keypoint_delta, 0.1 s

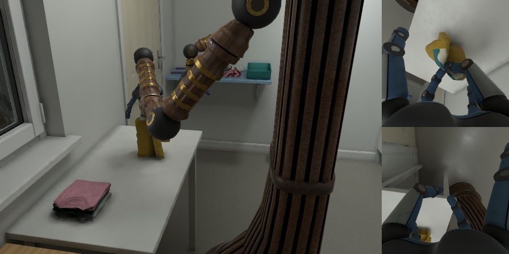R -2 592 1818, 0 100 0, 69 -1 -72, 20, tips 0 -20 179, 146 0 158, 0 20 179, -146 0 158. L -184 535 1397, 4 99 11, -34 11 -94, 0, tips 0 9 176, 116 0 177, 0 -10 175, -116 0 177. Base. Camera 1521, 0 38 92, 100 1 0

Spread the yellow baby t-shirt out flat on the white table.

R500500500503499497497499503t500499500m500500500r500500500 L497489491499501496496503488t500481487i501500500m500528479r500500500 B500500500
